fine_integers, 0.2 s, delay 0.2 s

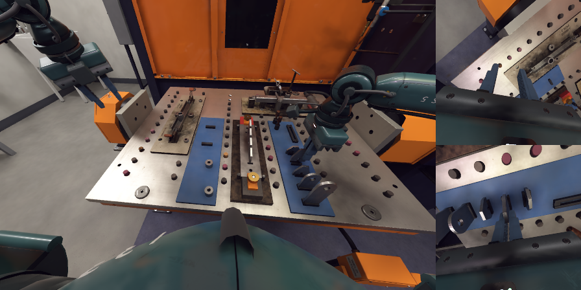R 419 -231 54, 0 0 -100, 100 -1 0, 6. L 457 341 187, 27 0 -96, 63 -76 18, 38. Base. Head 5 45. Camera 110 7 381, 70 6 -71, 9 -100 0
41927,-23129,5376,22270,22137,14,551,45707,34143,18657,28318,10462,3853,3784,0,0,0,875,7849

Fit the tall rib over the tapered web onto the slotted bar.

44126,-18772,9545,22315,22099,29,0,45711,34145,18653,28332,10456,3828,3784,-8,-2,1,850,7841
